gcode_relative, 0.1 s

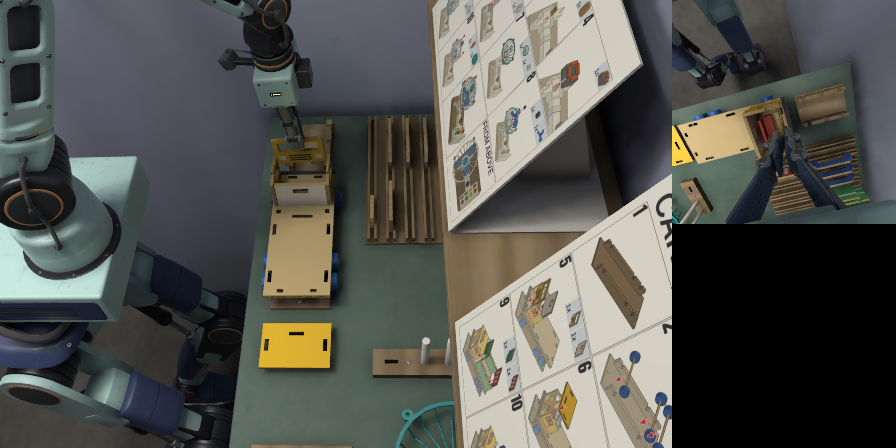R 357 227 152, 6 0 -100, 0 100 0, 5. Base. Camera 515 -562 1024, -8 57 -82, 100 3 -7

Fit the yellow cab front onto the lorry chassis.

G91 G1 X0.8 Y0.2 Z-0.5 A0.1 B0.5 C0.0 S3.3
